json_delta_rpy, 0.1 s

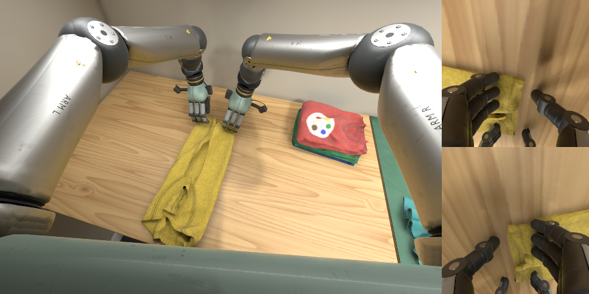R 632 -7 22, -5 21 -98, -96 25 11, 45, tips 0 -32 145, 23 30 147, 0 30 147, -23 30 147. L 661 108 24, -14 -15 -98, 97 -24 -10, 45, tips 0 32 145, 23 -31 147, 0 -30 147, -23 -30 147. Base. Head 4 56. Camera 128 5 596, 55 4 -83, 7 -100 0

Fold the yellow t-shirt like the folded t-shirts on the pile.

{"right": {"position": {"x": 0.4, "y": 0.4, "z": -0.9}}, "left": {"position": {"x": 0.2, "y": -1.0, "z": -1.0}, "grip": 0.36}}
